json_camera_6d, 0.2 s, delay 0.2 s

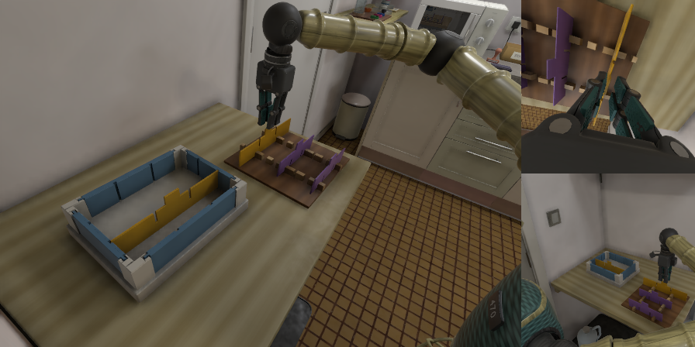R 24 -150 764, -10 77 63, -81 -43 40, 16. Camera 471, 10 -77 -63
{"arm": {"position": [0.024, -0.150, 0.764], "rotation": [-0.581, 0.470, -0.665, -0.808, -0.433, 0.400], "gripper": 0.016}}

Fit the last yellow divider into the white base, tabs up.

{"arm": {"position": [0.025, -0.149, 0.767], "rotation": [-0.582, 0.472, -0.662, -0.807, -0.435, 0.399], "gripper": 0.016}}
